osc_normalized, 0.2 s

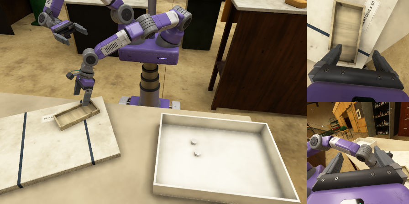R 402 -307 358, 52 85 -7, 84 -53 -15, 94. L 529 -294 88, 29 -29 -91, -71 -71 0, 94. Camera 1249 134 763, -74 -6 -67, -11 99 3

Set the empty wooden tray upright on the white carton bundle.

[0.000, 0.000, 0.000, 0.000, 0.000, 0.000, -1.00, -0.063, 0.066, 0.211, 0.000, 0.000, 0.000, -1.00]
